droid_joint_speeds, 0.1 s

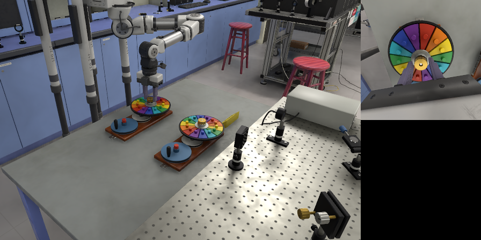R joints -35 93 97 139 -87 -83 167, 502 -178 100, 0 0 -100, 100 -3 0, 39. Torso joints 636. Base. Camera 1139 -1169 693, -37 77 -52, 89 45 2

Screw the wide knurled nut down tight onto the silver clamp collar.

[-0.01, -0.09, 0.00, -0.01, 0.05, -0.06, -1.47, 0.57, 0.000, 0.000, 0.000, 0.00]
